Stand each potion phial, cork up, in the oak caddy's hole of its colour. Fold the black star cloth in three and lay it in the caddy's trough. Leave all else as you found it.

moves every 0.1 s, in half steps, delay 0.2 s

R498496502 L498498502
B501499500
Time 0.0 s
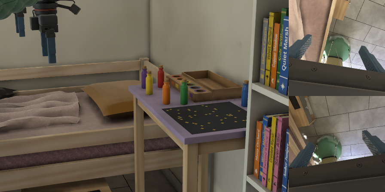C516 R430562566500600500535500406110e387526449 L381558672500600500535500406110e301520768

B504498500
R498498500 B508496500
B512494500
B516492500
B520490500
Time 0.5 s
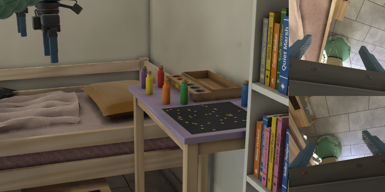C516 R432562566500600500535500406110e389526449 L383558672500600500535500406110e303520768

B523489500
B525487500
B529485500
B531484500
B534483500
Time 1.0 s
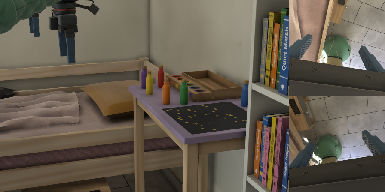C516 R445562565500600500535500406110e401526448 L396558670500600500535500406110e315520767

B536482500
B537482499
B538481499
B538481500
B538481500
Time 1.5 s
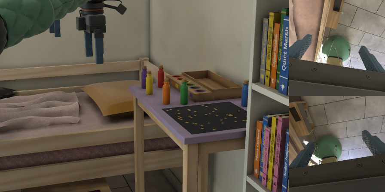C516 R465562562500600500535500406110e421526445 L417558668500600500535500406110e335520765

B538481500
B536482500
B536482500
B534483500
B531484500
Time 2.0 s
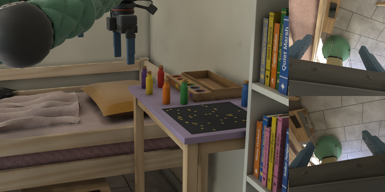C516 R487562560500600500535500406110e442526443 L438558666500600500535500406110e356520762

B529486500
B526487500
B522489500
B518490500
B515492499
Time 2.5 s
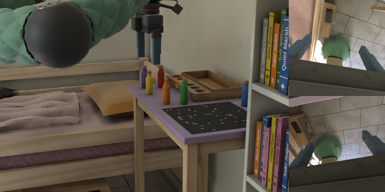C516 R504562558500600500535500406110e460526441 L455558664500600500535500406110e374520761

L496496500 B511495500
B507497500
hold
hold
hold
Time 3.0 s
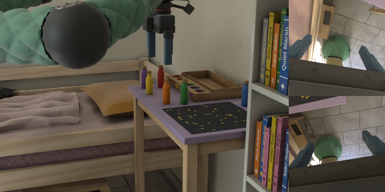C516 R511562557500600500535500406110e468526440 L462558663500600500535500406110e382520760

hold
hold
hold
hold
hold
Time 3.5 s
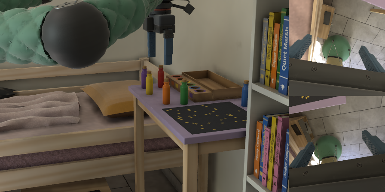C516 R511562557500600500535500406110e468526440 L462558663500600500535500406110e382520759

L510508503500500500460
L526520504500502500460
L551538508500502500460
L571554512500502500460
L583566513500504500476
